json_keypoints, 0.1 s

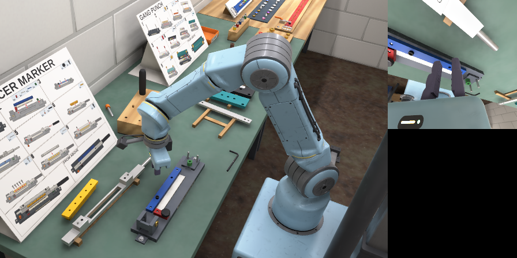R 469 140 930, 0 0 -100, 70 -72 0, 19. Base. Camera 85 862 1717, 28 -73 -62, -90 -42 9
{"arm": {"points": [469.5, 140.5, 1050.0, 455.7, 154.3, 930.0, 483.1, 126.1, 930.0]}, "base": [0.0, 0.0, 0.000]}

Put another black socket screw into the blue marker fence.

{"arm": {"points": [498.7, 101.9, 1060.0, 480.7, 109.4, 940.0, 516.7, 93.6, 940.0]}, "base": [0.0, -0.2, 0.000]}
